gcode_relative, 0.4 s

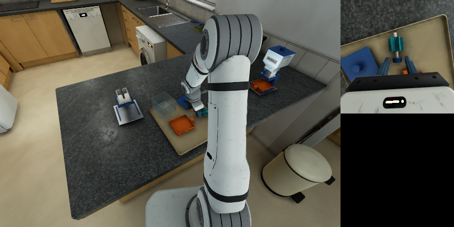R 548 -72 946, 7 -28 -96, -97 -23 -1, 43. Camera 2 142 1568, 66 -7 -74, -11 -99 0

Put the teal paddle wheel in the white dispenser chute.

G91 G1 X0.4 Y-1.6 Z-6.3
